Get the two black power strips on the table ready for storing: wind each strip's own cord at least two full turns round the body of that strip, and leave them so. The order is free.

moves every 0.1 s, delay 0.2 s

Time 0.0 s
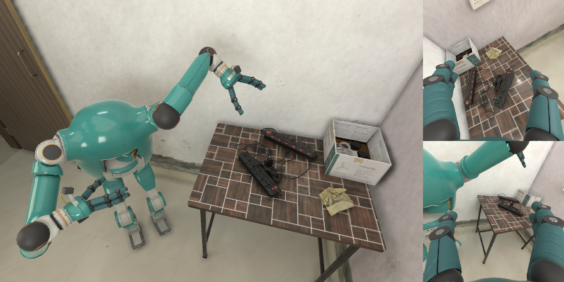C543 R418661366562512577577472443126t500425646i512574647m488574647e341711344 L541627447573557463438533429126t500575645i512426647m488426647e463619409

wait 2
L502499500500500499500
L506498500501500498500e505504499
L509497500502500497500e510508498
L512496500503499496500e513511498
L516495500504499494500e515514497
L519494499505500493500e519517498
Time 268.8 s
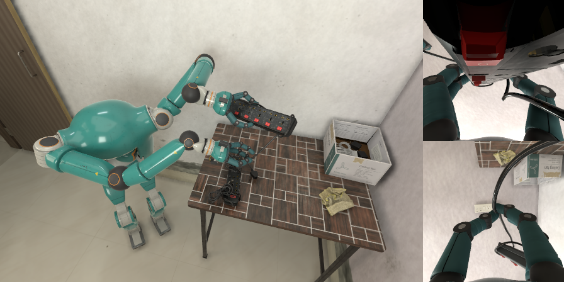C543 R537660394594532487513499599002t500501642i512508647m488533647e416674385 L539627424595525484529437572064t500534645i512454645m488452646e494619507

R498506497 L506500499495497501500
R499506497 L506502498495497503500
L506503497495498504500
R499503499 L506504496495500506500
R499503500 L505506494495501507500t500473491i500530497m500531496
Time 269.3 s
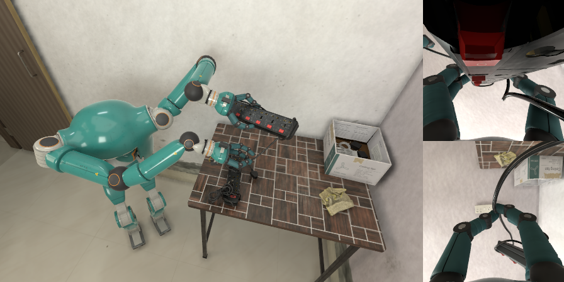C543 R537661393594532487514499599002t500501642i512508647m488533647e416674385 L541629422593533482535443575064t500534645i512454645m488453646e496620507

L505507493494501508500
R499501501 L505507492494501509500
L506505492493502510500
R499501501 L507504491493503510500
R499501502 L507504491492502509500
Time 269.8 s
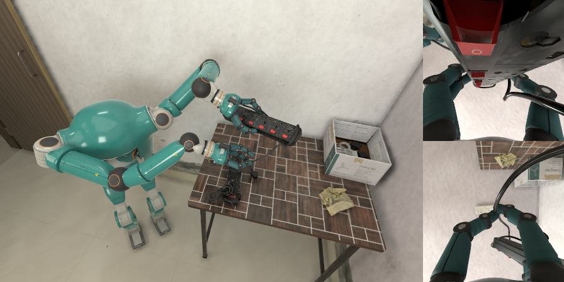C543 R536662393594533487514500599002t500501642i512507647m488533647e416675385 L544633418585546475546457578063t500536645i512456646m488455646e500624505

R499501501 L507503491491502509500
R499501501 L507503491491502510500
R499501502 L508503491491502509500i500527496m500528496
R498501502 L508503491492502509500
R498501502 L508502490492502509500
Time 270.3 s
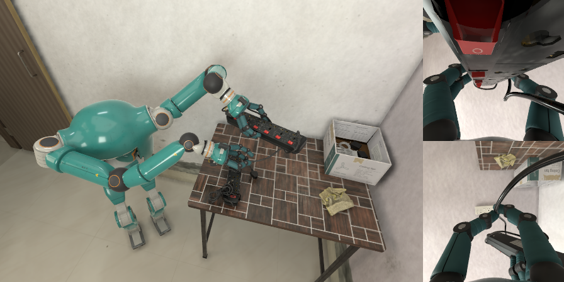C543 R536663394594533487514500599002t500501642i512507647m488533647e416676385 L548636413574557464556480581063t500536645i512456646m488455647e505630504

L507502490491502509500
R499500501 L507503490491502509500
R499501502 L507503489491502509500
R499501502 L506502489491502509500
R499500502 L505502489490502508500
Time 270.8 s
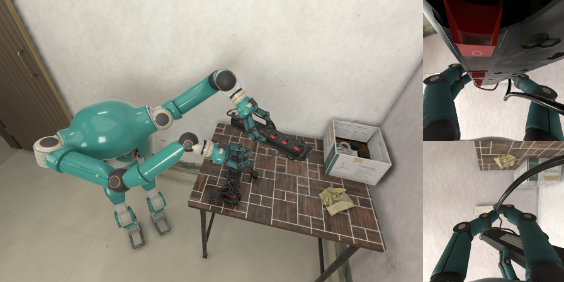C543 R535664395594533487514500599002t500501642i512507647m488533647e416677385 L552638407561563452560503580063t500536645i512456646m488455647e510636501

R499500502 L505501488490502508500
R499501502 L505501487490503508500
R499500502 L504499488490503507500
R500500502 L504499487490502507500
L505497487490502506500
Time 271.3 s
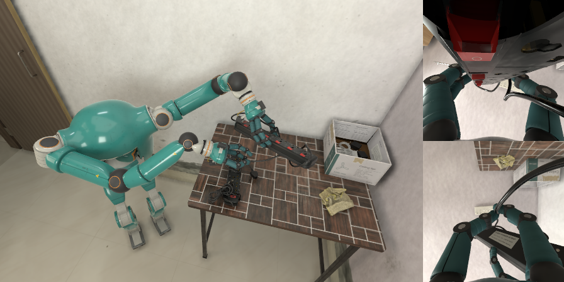C543 R535664396594533487514500599002t500501642i512507647m488533647e416677385 L554640400548562438561527574063t500536645i512456646m488456647e513641500

R499499502 L504496487490502505500
L504496487490502505500
R500501501 L505494489490502504500
L505493490491502502500e503505498
L505493491491501501500
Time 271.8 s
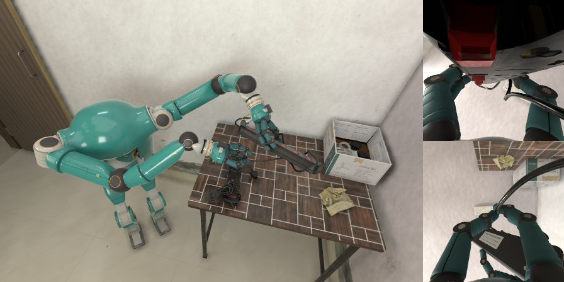C543 R535664397594533487514500599002t500501642i512507647m488533647e416677385 L556638393539554426559547565063t500537645i512457646m488456647e513641499

R499501501 L505493493492500500500
L505492494493500500500
L505494497496500499500
R497502502 L503494499
hold
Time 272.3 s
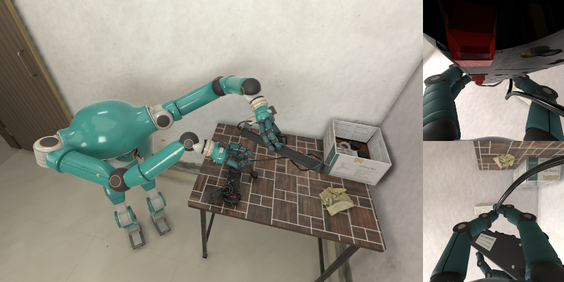C543 R536664396594532487514500599003t500500642i512507647m488533647e416677386 L558636389535546419558558558063t500537645i512457646m488457647e514642499

hold
R497503503 L503494499498500497500
R497504504 L505492499498500496500
R496505505 L506491500498499495500i500527496m500528495
R496504505 L505491501498499495500
R496505505 L506490501497499495500
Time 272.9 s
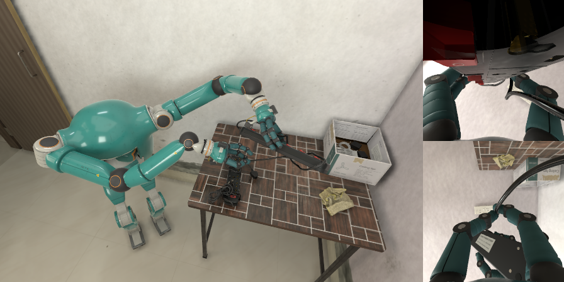C543 R536664397594532487514500599003t500500642i512507647m488533647e416677386 L559635389535545418558558557063t500537645i512457646m488458647e513641499

R496505506 L508488501497499495500
R495506506 L508487501497498494500
R495505504 L507487501497498494500
R495507504 L508486500496499494500
R495507505 L508486500496499493500
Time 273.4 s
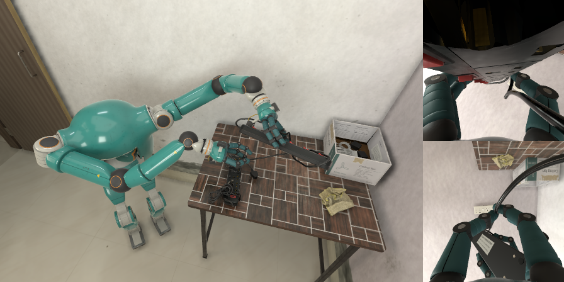C543 R535665398594532486514500599003t500500642i512507647m488533647e416678386 L561633389538543418559557557063t500538645i512457646m488460647e513641499

R495507504 L508486500
R495505504 L506490500498500494500t500470491i500528495m500522495
R496504502 L504493500498500495500t500471490i500530493m500511497
R497504502 Lt500471490i500531493
Lt500471490
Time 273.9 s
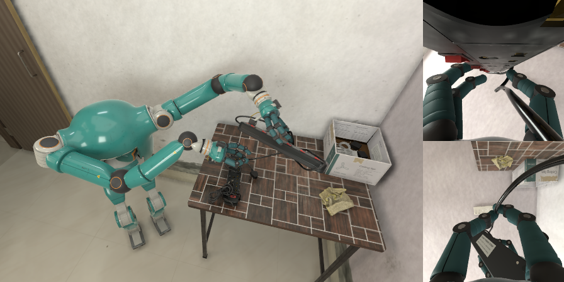C543 R534666399594532487514500599003t500500642i512507647m488533647e416680386 L563629390541539417560556556043t500531644i512460647m488483643e512640499

Lt500471490i500532494m500502500
Li500532493m500502500
R500500500500500500500 L500500500500500500500
Lt500471489i500533493
Lt500474490i500532493m500502500
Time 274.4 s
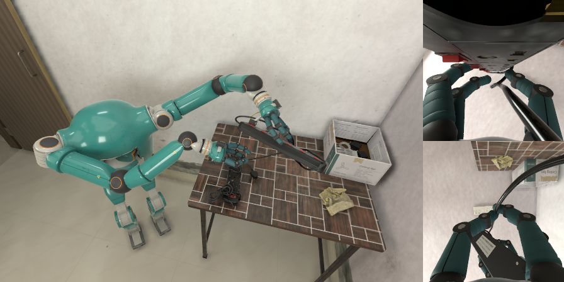C543 R534666399594532487514500599003t500500642i512507647m488533647e416680386 L563629390541538417560557556037t500529645i512459647m488489641e513641499

Lt500485494i500518495m500508498
Lt500490498i500511498m500509498
Lt500492499i500508499m500509498
Lt500491498i500508499m500509498
Lt500490496i500509498m500510497
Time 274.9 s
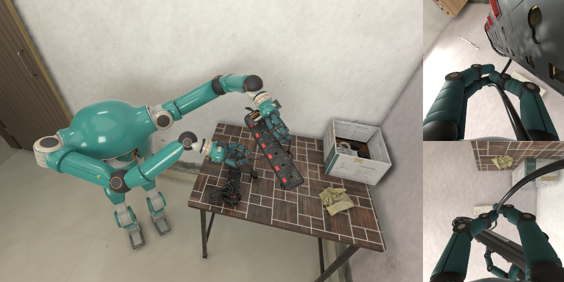C543 R535666400594532487514500599003t500500642i512507647m488533647e416680386 L563629390541538417560557556000t500501637i512494641m488494641e513641499

Lt500489494i500510496m500511496
Lt500488493i500511495m500512495
Lt500488494i500512495
hold
Lt500488494m500510495
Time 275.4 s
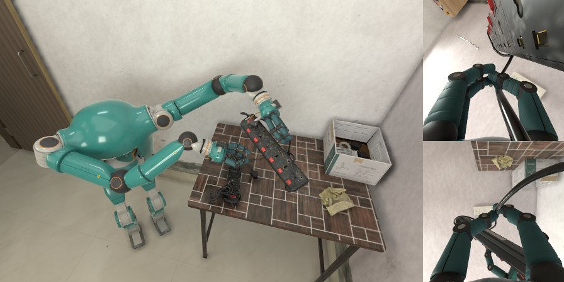C543 R535666399594532487514500599003t500500642i512507647m488533647e416680386 L563629390541538417560557556000t500499638i512495642m488497642e513641499

Lt500487493i500512494m500511494
Li500513494m500512495
R499501501 L500500501
R499502502 L500502501500501500500
R500504504500499501500 L500504502501502500500t500487492i500514493m500513493
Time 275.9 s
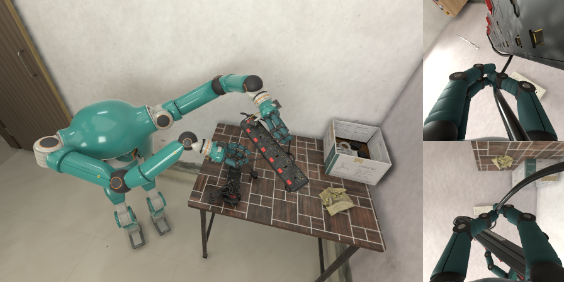C543 R534666399594532487514500599003t500500642i512507647m488533647e416680386 L563629390541538417560557556000t500498639i512496643m488497643e513641499

R500505505500499502500 L500506502501503500500t500486492
R499506506500499502500 L501507503501503500500
R500508507500499502500 L502509503501503500500
R500509508500498502500 L502511504501504500500
R500510508500498502500 L502513504501504500500i500514493
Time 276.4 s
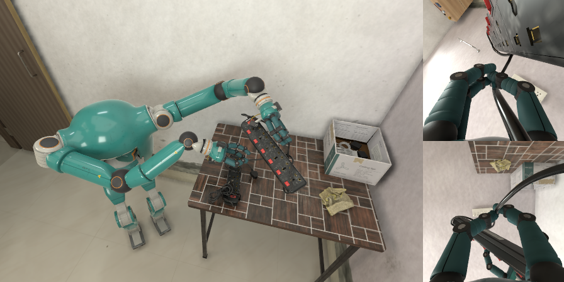C543 R535669402593534488513500599003t500500642i512507647m488533647e416680387 L564633391538539416563556554000t500498639i512496643m488498643e516648498

R500511509500498503500 L502514504501505501500
R500511510500498503500e500497500 L501515504502505501500
R500512511500498503500e500495498 L502516505502506500500
R500513510500498503500 L502516505502506500500
R500514511500497503500 L502518505502506500500
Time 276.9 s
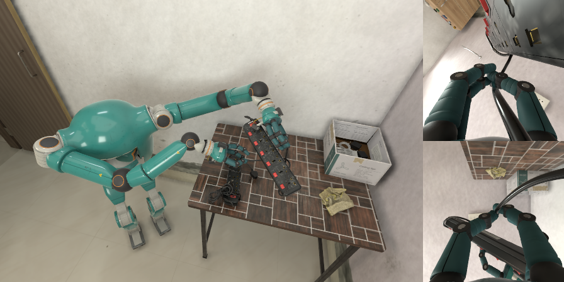C543 R535675407592538491509500600003t500500642i512507647m488533647e416681388 L565641393530542414567555550000t500498639i512496643m488498643e519659497

R500514513500497503500 L502518505502506500500
R500514513500498504500 L502518505502506501500
R500514513500498504500e501496503 L502518506502506501500
R500513512500497503500e501494500 L502519506502507500500
R501513511500497503500e501497503 L501518505502507500500
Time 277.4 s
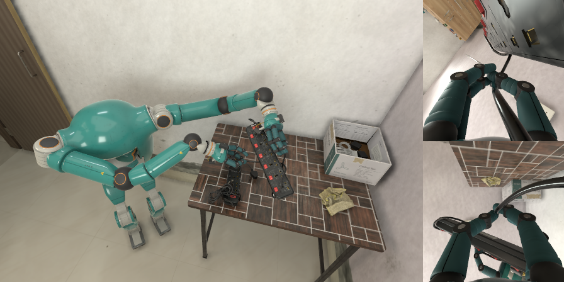C543 R536683413590544495505500600003t500500642i512507647m488533647e417681391 L566651396520545413571554544000t500498639i512496643m488498643e520668496

R500514512500497503500 L501517504502506500500
R500513512500498503500 L501518505502505501500
R500512511500498503500e502496504 L501516505501505501500
R500511511500498503500e502492502 L501516504501506500500
R500511510501498503500 L501514504502505500500
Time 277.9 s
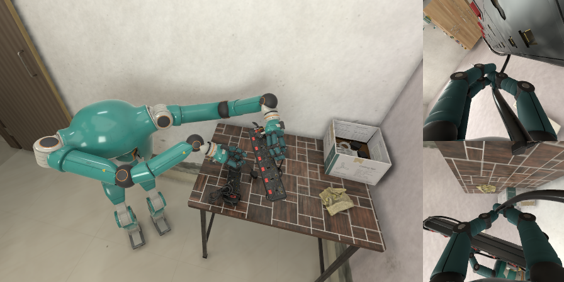C543 R536690419588548499501500600003t500500642i512507647m488533647e418680393 L567662399510548413575554538000t500497639i512496643m488498643e520675496

R500510510501498503500 L501513504502505500500
R499508509500498502500 L501511503501504500500
R499507508500498502500 L500509502501503500500
R499506507500498502500 L500508502501503500500
R500504506 L500506502
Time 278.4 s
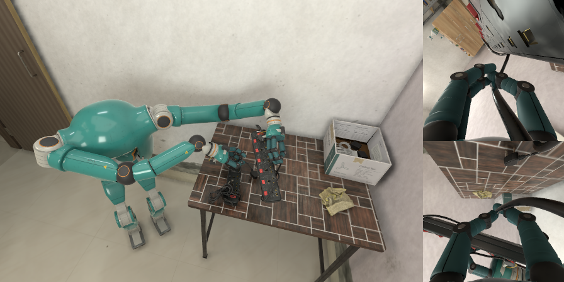C543 R537696424585552501499500600003t500500642i512507647m488533647e418679395 L567670401502550413578553532000t500497639i512496643m488498643e520679495

R500503505500499501500 L500503501500502500500
L500501500
R499500502
hold
hold
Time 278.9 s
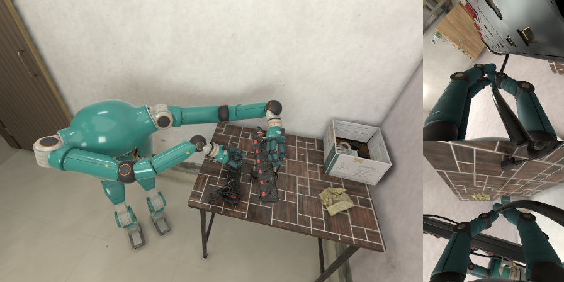C543 R537698425584554502497500600003t500500642i512507647m488533647e419679397 L567673402499550414579553530000t500497639i512496643m488498643e520681495

R499499502
hold
R499500502 L500499500
R499501502 L501501500501500500500
R499502502 L502504500
R499503502 L503505500501501500500
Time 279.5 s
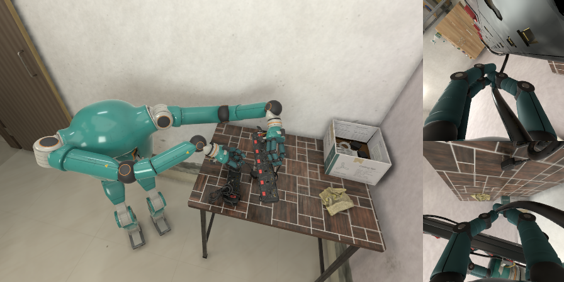C543 R537698425584554502497500600003t500500642i512507647m488533647e419679397 L567673402499551414579553530000t500497639i512496643m488498643e520681495

R499505502 L504508501501501500500
R499506502 L505510501502501500500
R499506503 L506512501
R499507503e500500499 L506513502502501500500
R499508503e500499498 L507515502503501500500
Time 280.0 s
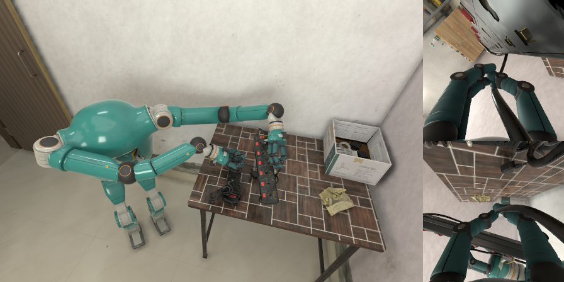C543 R537701425584554502497500600003t500500642i512507647m488533647e419680397 L569678403498553415579552531000t500497639i512496643m488498643e520681494

R500508502e500499499 L507516502503500499500
R499509502 L507517502502500499500
R499509502 L507517503502501500500
R499509502 L507517503503501500500
R499508503 L507518503503501499500
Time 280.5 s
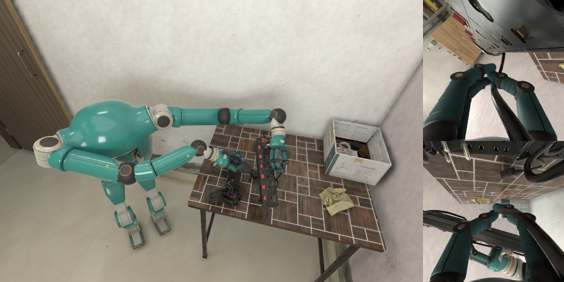C543 R537706426584554502497500600003t500500642i512507647m488533647e419681397 L573688404497557418580551532000t500497639i512496643m488498643e520683493

R499508503 L507518503503501499500t500486492
R499509503 L506517504503501500500
R499508503 L505515503502500500500m500513494
R499507503 L505515503502500499500t500486491i500515492
R499506503 L505514503503501499500m500514493
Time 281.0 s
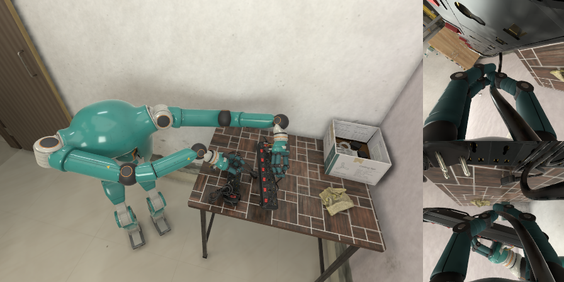C543 R537711426584554502497500600003t500500642i512507647m488533647e418683398 L577698406496561421581549533000t500496640i512496644m488498643e520685491

R499506503 L504512503
R499505502 L503510502501500500500
R499503502 L502508502501500500500
R499501503 L502504501
R499500503 L501502500
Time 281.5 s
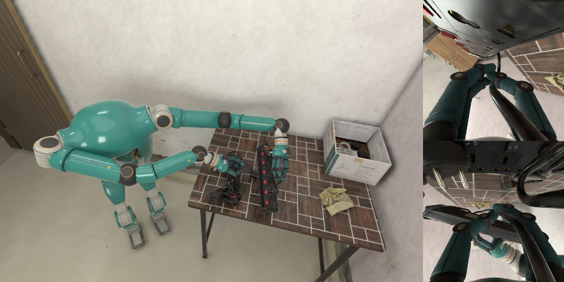C543 R537715427584554502497500600003t500500642i512507647m488533647e418685399 L578705408495564423581547534000t500496640i512496644m488498643e520687490

hold
hold
hold
L500500500
R499499502 L500501500
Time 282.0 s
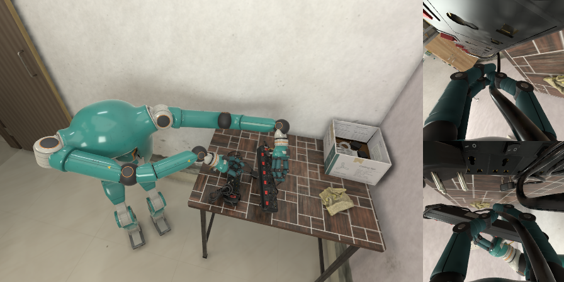C543 R537715427584554502497500600003t500500642i512507647m488533647e418686399 L579707408495565424581547534000t500496640i512496644m488498643e520688490

L499504500499500499500
R499500502 L497506500497501498500
L496508500496501498500
R500500502 L496509500496500499500
R500500502 L495510501496501499500i500516492e495509509
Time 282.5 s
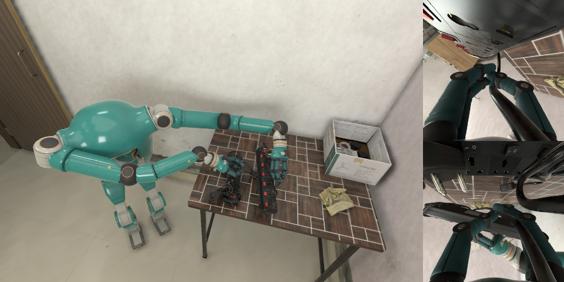C543 R537716427584554502497500600003t500500642i512507647m488533647e418686399 L578709409495563422582547533000t500496640i512496644m488498643e519690491

R500500502 L494512501496501498500
R500500503 L494513501495501498500
R500500503 L494514501495501498500
R500500503 L494514501495501498500
R500500502 L494512500495501498500
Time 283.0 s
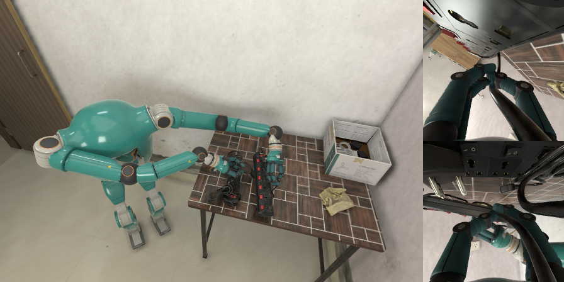C543 R538717427584554502497500600003t500500642i512507647m488533647e418686400 L575716409496556418584547528000t500496640i512497644m488499643e516697496

R500500502 L494511500496501499500m500513493
L495511501496500499500
R500499502 L496510500496500499500
R500499503 L496508500497501499500
L497506500
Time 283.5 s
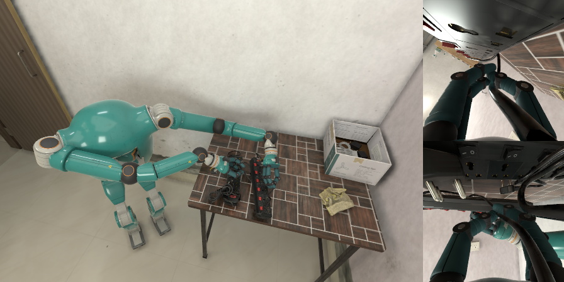C543 R538718427584554502497500600003t500500642i512507647m488533647e418686401 L572723410496550413585547523000t500496640i512497644m488499643e512705499

R500498502 L498504500499500500500
hold
L499500499
hold
hold
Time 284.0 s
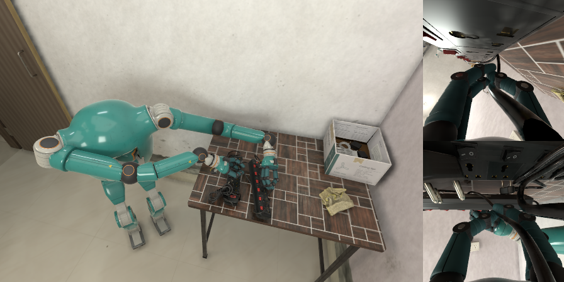C543 R538718427584554502497500600003t500500642i512507647m488533647e418686402 L571725410496548412586547522000t500496640i512497644m488499643e510707499

Rt500493501i500503498m500484500
Rt500468503i500522499m500492500
Rt500462503i500528498m500497500
Rt500464501i500528498
Rt500490500i500509500
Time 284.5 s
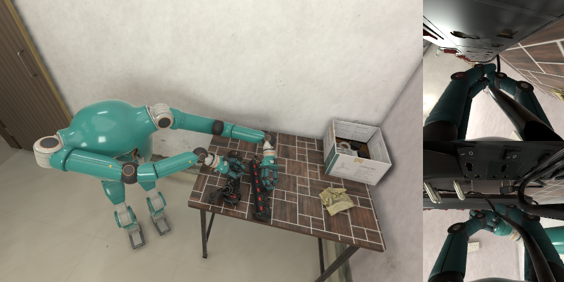C543 R538718428584554503497500600018t500484645i512516646m488524647e418686402 L571725410495548412586547521000t500496640i512497644m488499643e510707499

Rt500504500i500498501
Rt500509501
hold
Rt500503500
Ri500499500
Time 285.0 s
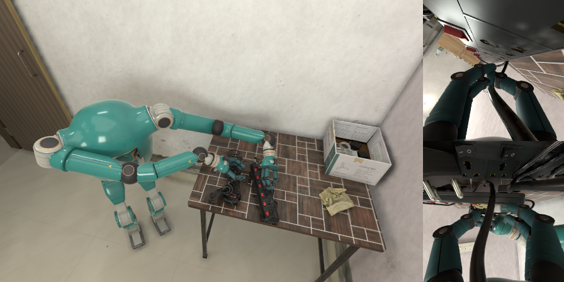C543 R538718428584554503497500600042t500469646i512529646m488527647e418686402 L571725410496548412586547522000t500496640i512497644m488500643e510708499

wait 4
L501500500
L502500500501500499500
R500499500 L503500499502500499500
R499496499 L503500499503500500500
R497491498 L503500499503500500500
R494484496500501499500 L504500499503500500500
